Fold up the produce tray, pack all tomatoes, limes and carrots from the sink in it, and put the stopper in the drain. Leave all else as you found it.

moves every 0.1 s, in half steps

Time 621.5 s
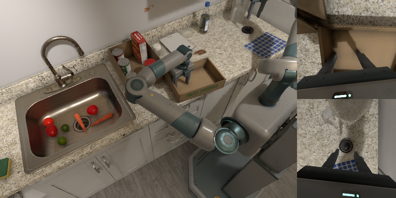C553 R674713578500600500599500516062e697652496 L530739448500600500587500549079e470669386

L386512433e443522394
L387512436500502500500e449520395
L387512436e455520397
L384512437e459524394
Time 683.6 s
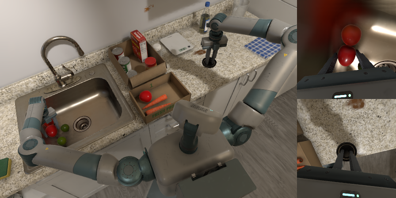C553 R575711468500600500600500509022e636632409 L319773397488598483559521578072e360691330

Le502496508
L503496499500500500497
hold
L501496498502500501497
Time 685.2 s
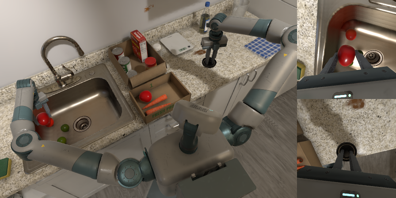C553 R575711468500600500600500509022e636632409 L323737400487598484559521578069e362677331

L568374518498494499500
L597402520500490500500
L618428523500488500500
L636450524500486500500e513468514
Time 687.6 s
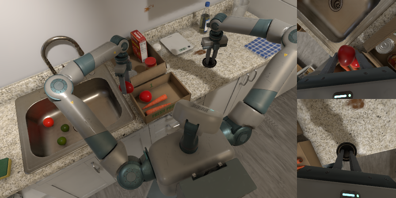C553 R575711468500600500600500509022e636632409 L454707424496598479514522597069e400640371

L644488522501484498500e595478563
L646488523501484498500e601482562
L646488523501484498500e606484560
L646490523501484498500e610488558
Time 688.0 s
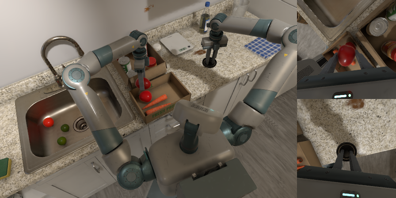C553 R575711468500600500600500509022e636632409 L478706428498598479505521598069e416636381

L646492523501484498500e612490554
L646494523501484498500e616494552
L643500523501484498500e616506552
L633524520500484500500e603526554
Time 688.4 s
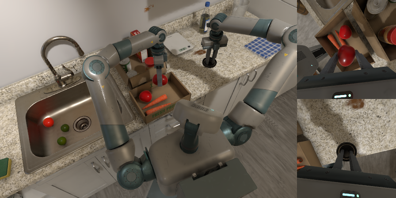C553 R575711468500600500600500509022e636632409 L499705432500598479498521598069e435634389

L618554519500486500500e590540553
L585590512e561552551
L553614507501494498500e535556543
L527620501
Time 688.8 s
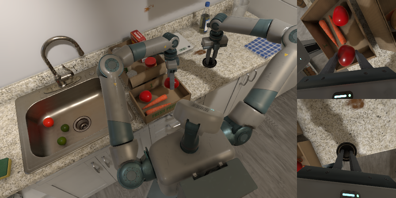C553 R575711468500600500600500509022e636632409 L515720435501598478491522597069e447641397

L510612499
L502586497
L500562496
L499534497
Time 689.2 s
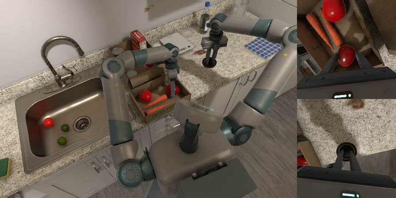C553 R575711468500600500600500509022e636632409 L516733435502598478491522597069e447648401

hold
hold
hold
L499500497500500500513
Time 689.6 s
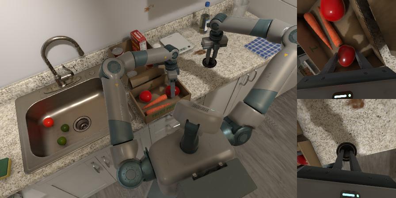C553 R575711468500600500600500509022e636632409 L516735434502598479491521597072e446650402

hold
L499498497
hold
hold
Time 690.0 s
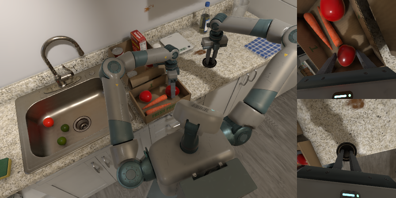C553 R575711468500600500600500509022e636632409 L516735435502598478491522597082e446650402

hold
L499492497
L497474501
L497450505
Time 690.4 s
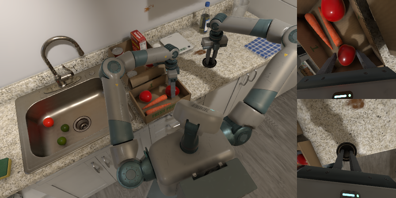C553 R575711468500600500600500509022e636632409 L516733435502598478491522597082e447649401

L498414512
L496384516e518458480
L489364519502500501500e519450474
L475358516e514448471
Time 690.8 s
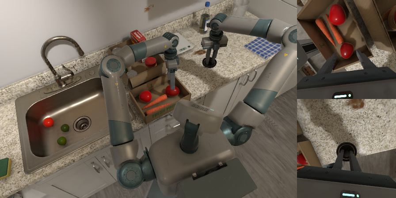C553 R575711468500600500600500509022e636632409 L515716438502598479491521597082e448643398

L445372508502502504500e490454469
L412392501502502504500e462458465
L381428490503504506500e432468462
L360458483503504506500e411478459
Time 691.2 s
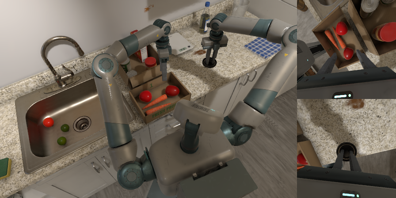C553 R575711468500600500600500509022e636632409 L504700439500598480492520598082e443635392

L352480478504504509500e401488456
L346492475504504509500e398494454
L347496473504502509500e400498450
L347498473504504509500e401502448
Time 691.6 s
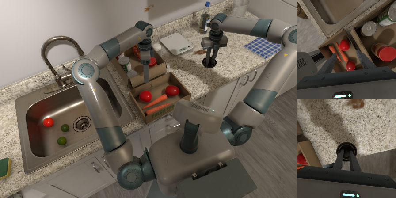C553 R575711468500600500600500509022e636632409 L477698435495598483493517598082e426633384

L347500473502504508500e404506446
L346502475502504508500e407510445
L346504475504504509500e410514444
L349506474504504509509e413516442
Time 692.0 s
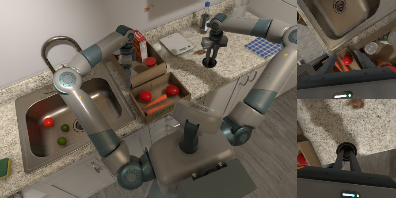C553 R575711468500600500600500509022e636632409 L453699432490598485495514599082e410634375

L347506473504504509500e416520441
L347508473504504509500e422522440
L346510475504504509500e424526439
L348512476504504509500e429528439
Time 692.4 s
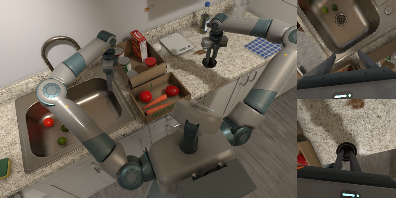C553 R575711468500600500600500509022e636632409 L429700428486598488496512599091e396637364

L348514476504504509500e431530440
L349514474504504509500e435532440
L347516473504504509500e439534440
L349518474504502509500e443536442
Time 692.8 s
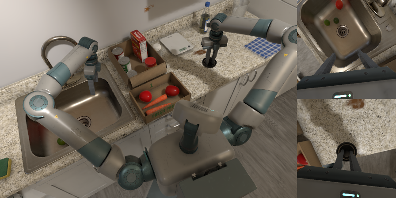C553 R575711468500600500600500509022e636632409 L404703425481598490498509600091e385642354

L349520474504502509500e447536443
L351522475504504509500e451538445
L351524475504504509500e456538448
L351524475504504509500e459540451
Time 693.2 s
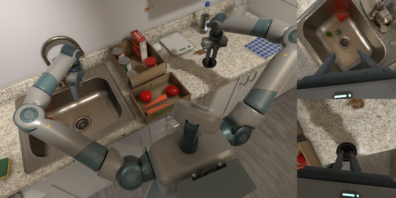C553 R575711468500600500600500509022e636632409 L383706422477597493499507600091e377648344

L351524475505504507500e462540453
L351526475505504507500e465540457
L351528475506504510500e470538460
L353530476506504510500e473538466
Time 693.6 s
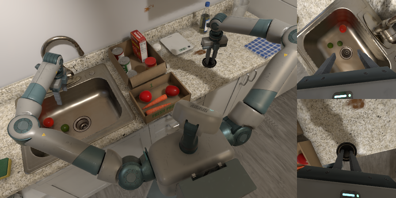C553 R575711468500600500600500509022e636632409 L359711419474596496501505600091e371654337

L353532476506504510500e476538470
L354534477504504509500e479538477
L357542477504504509500e480538482
L363554478504502509500
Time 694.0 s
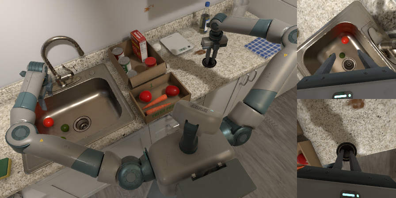C553 R575711468500600500600500509022e636632409 L333718415469595499503502600091e367660332

L385576481505502507500
L409602486505502507500
L441624490
L469634494
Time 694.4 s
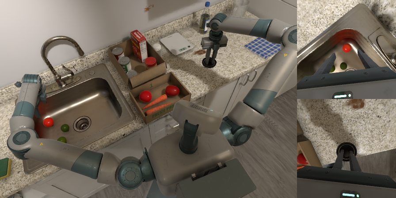C553 R575711468500600500600500509022e636632409 L319731413467594501504501600091e363669330

L489618496
L498594496
L501556498e498516508
Le500508509
